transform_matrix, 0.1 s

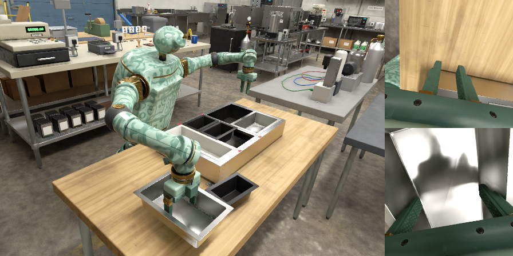R 561 -593 843, 0 0 -100, 28 96 0, 99. L 493 426 918, 0 0 -100, 96 -29 0, 27. Base. Camera 809 -1149 1431, -34 83 -45, 91 41 6
right matrix: -0.959 0.285 0.004 0.561 0.285 0.959 0.001 -0.593 -0.004 0.002 -1.000 0.843; gripper: 0.099
left matrix: 0.286 0.958 0.004 0.493 0.958 -0.286 0.005 0.426 0.005 0.003 -1.000 0.918; gripper: 0.027
base: 0.000 0.000 0.000

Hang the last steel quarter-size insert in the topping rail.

right matrix: -0.959 0.285 0.004 0.560 0.285 0.959 0.001 -0.593 -0.003 0.002 -1.000 0.889; gripper: 0.104
left matrix: 0.286 0.958 0.004 0.493 0.958 -0.286 0.004 0.426 0.005 0.003 -1.000 0.918
